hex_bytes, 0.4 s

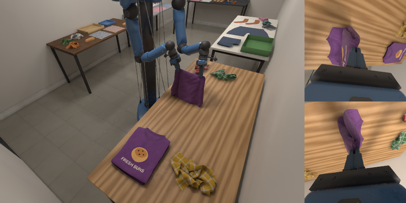R 196 711 1146, 35 94 -2, 49 -17 85, 5. L 363 711 1050, -4 95 -31, -51 -29 -81, 4. Base. Camera 1798, -3 68 73, 100 4 0

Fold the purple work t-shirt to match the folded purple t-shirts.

82291F82F800800800FFF7ED6E87AC800800800FFF8A470580A
